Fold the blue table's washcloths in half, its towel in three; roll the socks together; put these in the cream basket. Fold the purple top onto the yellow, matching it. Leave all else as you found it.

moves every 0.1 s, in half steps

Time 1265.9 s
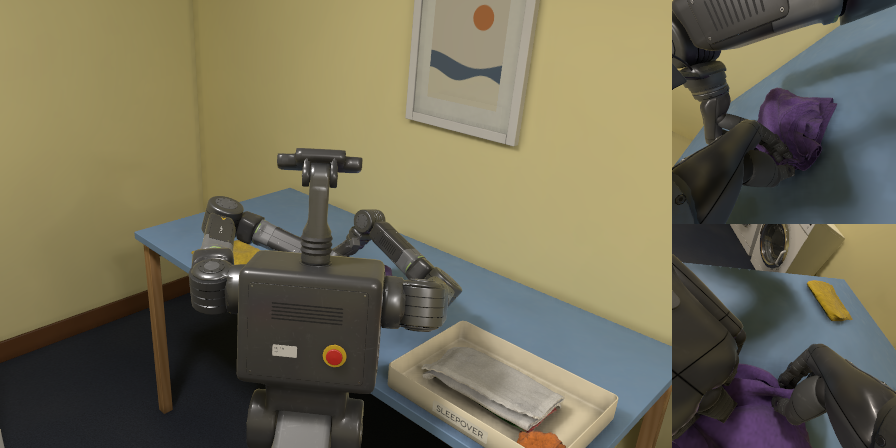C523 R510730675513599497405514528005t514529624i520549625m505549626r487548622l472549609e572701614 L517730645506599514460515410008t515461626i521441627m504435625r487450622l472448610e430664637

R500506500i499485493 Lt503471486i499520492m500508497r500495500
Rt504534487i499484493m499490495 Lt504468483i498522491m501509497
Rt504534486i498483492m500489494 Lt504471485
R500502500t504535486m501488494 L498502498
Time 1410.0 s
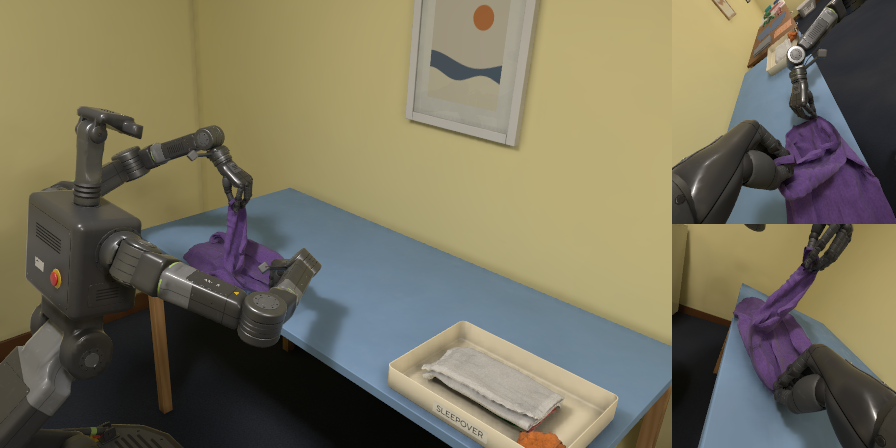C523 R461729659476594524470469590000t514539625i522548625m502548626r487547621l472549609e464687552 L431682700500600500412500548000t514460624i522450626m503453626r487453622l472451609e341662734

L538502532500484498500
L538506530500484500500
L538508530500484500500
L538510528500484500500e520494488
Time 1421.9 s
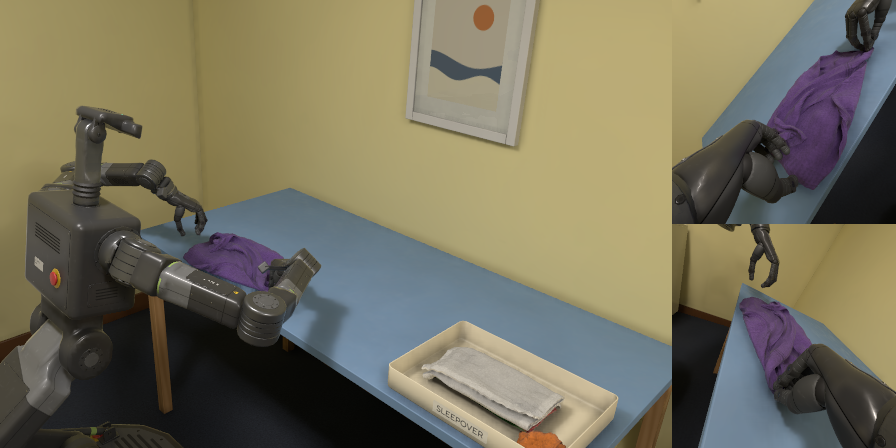C523 R461729659476594524470469590000t514539625i522548625m502548626r487547621l472549609e464687552 L390710715500600501406500465031t515476624i521430625m504430625r488430622l473427609e296675739

L494510494500494496500t500497500i500503500m500503500r500503500l500503500
L490524488502490492500i500501500m500501500r500504500l500504500
L488532484504486490500t501489498i500505499m500503499
L490530486504486490500t500499500i500501500m500501500
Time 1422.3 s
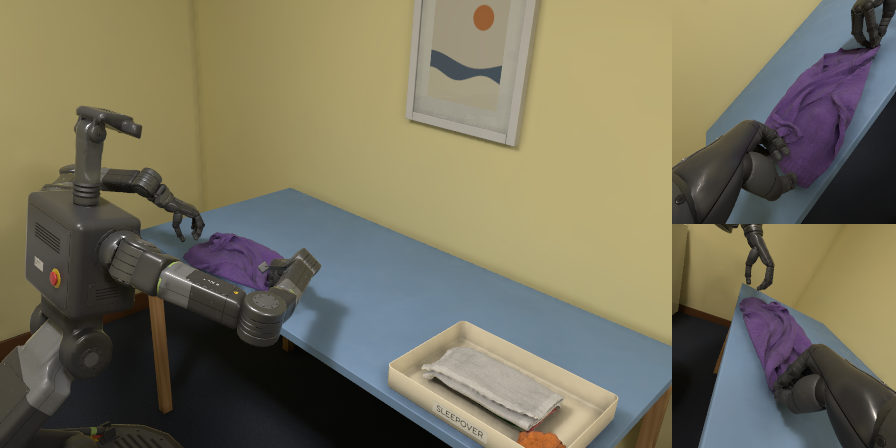C523 R461729659476594524470469590000t514539625i522548625m502548626r487547621l472549609e464687552 L389715713505600502409505459022t515470624i521433625m504433625r488433622l473431609e295678739

L492530490504486490500t500493498i500504499m500503499
L492532492504486490500t499503501i500500501m500501501
L494532492504486490500t500498500i500501500m500501500
L496532492504488492500t501493498i500503499m500502499
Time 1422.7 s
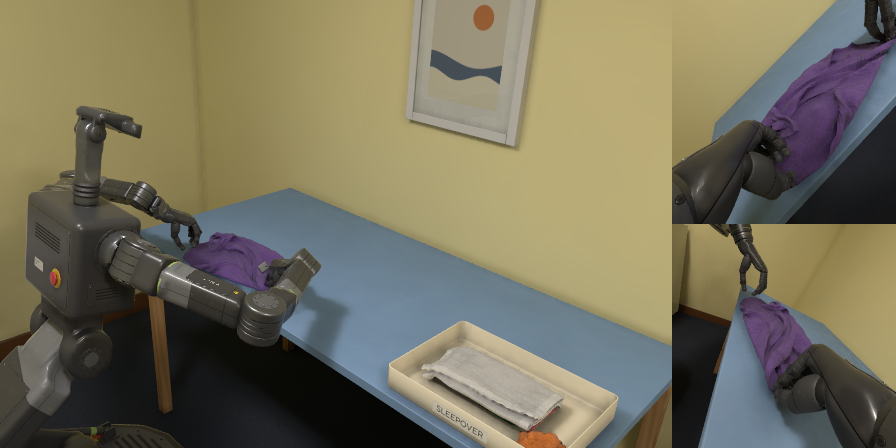C523 R461729659476594524470469590000t514539625i522548625m502548626r487547621l472549609e464687552 L388721711511599506414512450020t515469624i521434625m504434625r488434622l473431609e294683738

L498532494504490494500t500502501i500501500m500500499
L498532496504494494500t500504501i500499500m500499500
L498532498504496496500i500498501m500499501
L496532498502496496500
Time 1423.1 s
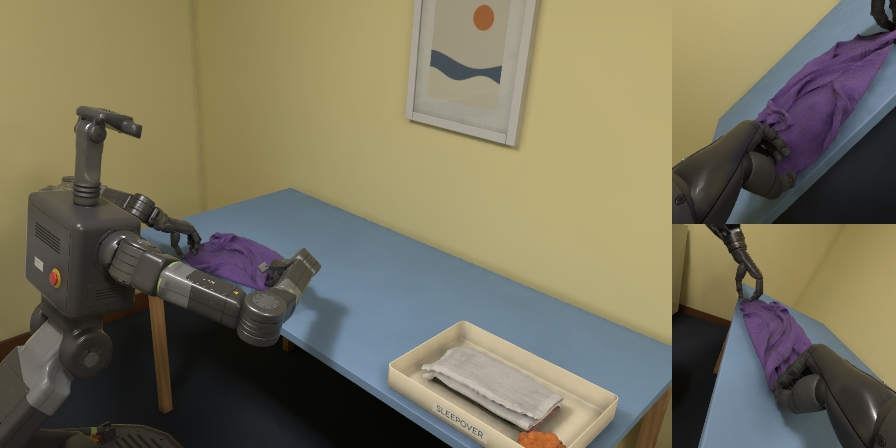C523 R461729659476594524470469590000t514539625i522548625m502548626r487547621l472549609e464687552 L388728711514599509417517447022t515471624i521434625m504434625r488434622l473431609e294688737

L498520498
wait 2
Lt500501500
hold
Lt500495500i500505500m500504500r500506500l499504500
L500502500t500495500
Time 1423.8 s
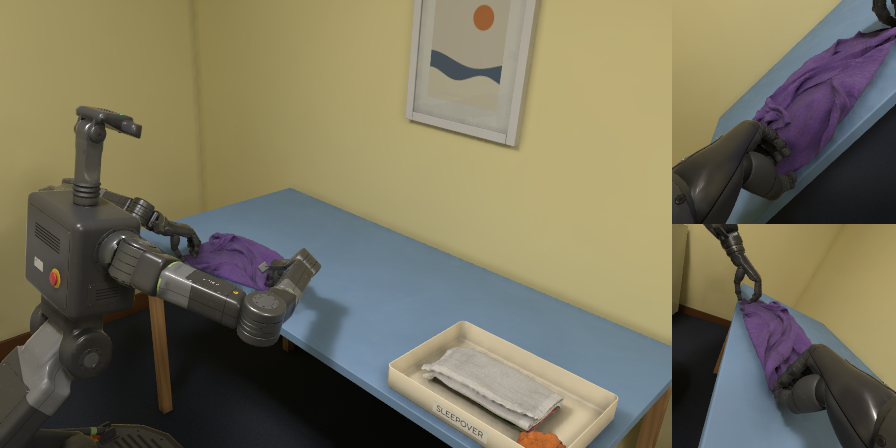C523 R461729659476594524470469590000t514539625i522548625m502548626r487547621l472549609e464687552 L388730711515598509418517446021t515471624i521435626m504435625r488435622l473432609e294689737

L500502500500500502500i500505500m500505500r500506500l500504500
L502502502t500496500i500506500m500504500r500506500l500505500
Lt500496500i500506500m500504500r500506500
Lt500496500i500506500m500504500r500506500l500504500e504494502
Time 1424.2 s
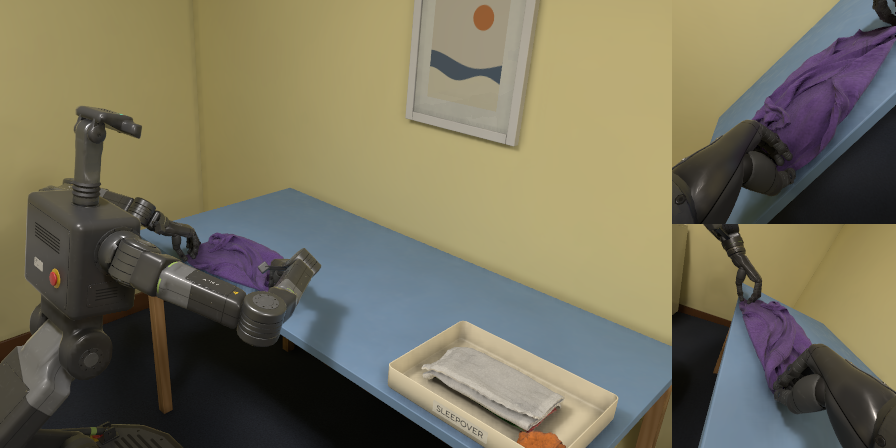C523 R461729659476594524470469590000t514539625i522548625m502548626r487547621l472549609e464687552 L389730711514599509417517446009t515466624i521442626m504441625r488443622l472438609e294689737

L500502500500500502500t500496500i500507499m500504500r500506500l500504500
L500502500t500496500i500507499m500504500r500506500l500504500
L500502502t500496500i500507499m500504500r500506499l500504500
L500504502t500495500i500506499m500504500r500505499l500505500
